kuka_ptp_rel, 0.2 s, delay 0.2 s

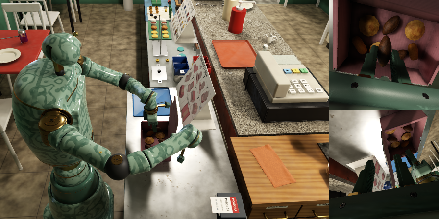R joints 94 43 -82 71 149 -99 -28, 566 -205 1063, -7 57 -82, -99 4 11, 35. L joints 63 13 -62 97 99 -135 -65, 475 34 933, 15 -1 -99, -5 -100 0, 23. Torso joints 339. Base. Camera 384 -1093 2045, 9 75 -66, 99 -10 3

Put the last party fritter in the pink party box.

L: PTP_REL {A1 -3.92, A2 -1.45, A3 -0.17, A4 -4.69, A5 -9.42, A6 7.22, A7 -7.67}
L: GRIP(21.4)
